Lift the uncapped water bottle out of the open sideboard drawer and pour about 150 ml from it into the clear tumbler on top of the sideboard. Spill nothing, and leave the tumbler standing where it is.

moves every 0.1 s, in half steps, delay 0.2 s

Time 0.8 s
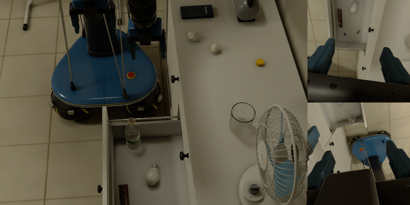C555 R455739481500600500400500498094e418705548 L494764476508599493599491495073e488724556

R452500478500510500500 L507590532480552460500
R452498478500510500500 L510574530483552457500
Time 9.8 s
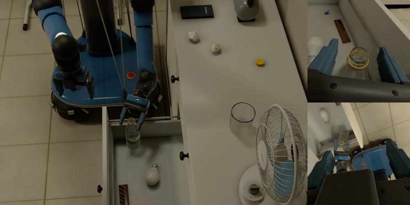C555 R434804471500600500401500513094e407771542 L472904501467537413407500536070e487817598

L500498500500500500460
L500500500500500500460
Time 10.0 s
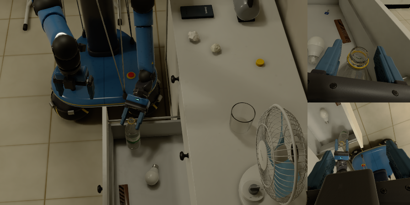C555 R434804471500600500401500513094e407771542 L472904500467537413407500536051e487817597

L501500502500500500470
hold
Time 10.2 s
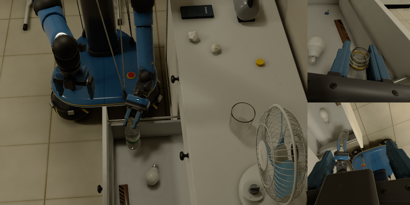C555 R434804471500600500401500513094e407771542 L472904500467537413407500536030e487817598

hold
hold
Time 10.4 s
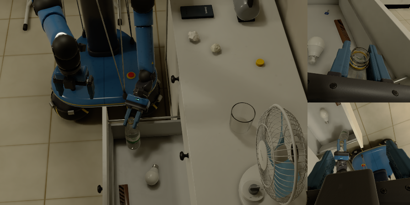C555 R434804471500600500401500513094e407771542 L472904501467537413407500536030e487817598

hold
L498500501
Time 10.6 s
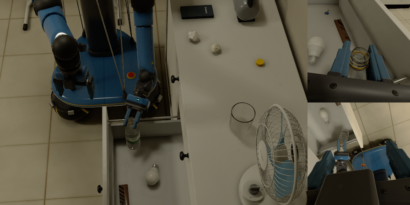C555 R434804471500600500401500513094e407771542 L472904501467537413407500536030e487817598

L498502501
hold
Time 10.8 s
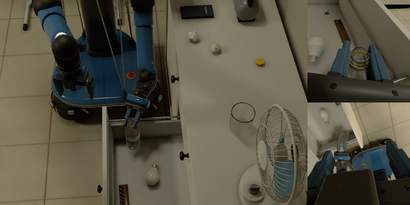C555 R434804471500600500401500513094e407771542 L472904501467537413407500536030e487817598

L499502503
hold
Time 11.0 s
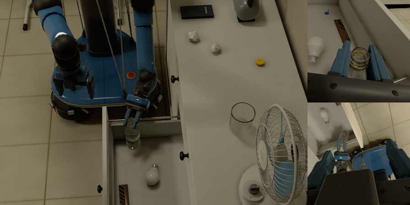C555 R434804471500600500401500513094e407771542 L472904501467537413407500536030e487817597

hold
L499496503
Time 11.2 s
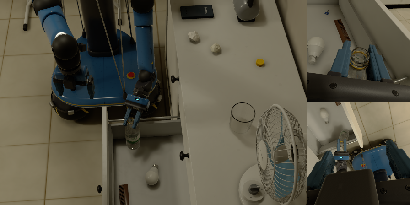C555 R434804471500600500401500513094e407771542 L471904500467537413407500536030e487817597

L500490500
L504474492
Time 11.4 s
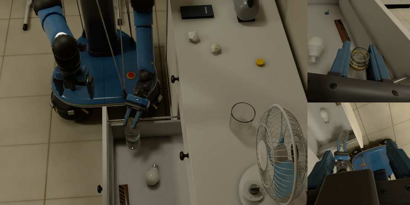C555 R434804471500600500401500513094e407771542 L471904501467537413407500536030e487817598

L506458487
L507446483498500501500
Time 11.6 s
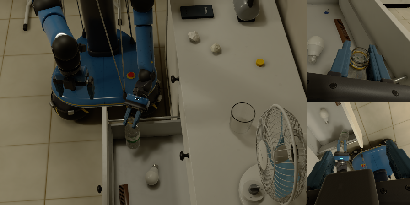C555 R434805471500600500401500513094e407771542 L471903501467538414407500536030e487817600

L510436473
L511426464
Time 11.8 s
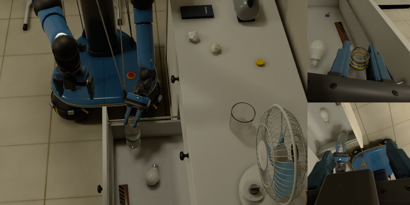C555 R434805471500600500401500513094e407771542 L472898499467538414407500536030e487819605

L513420457
L513412453
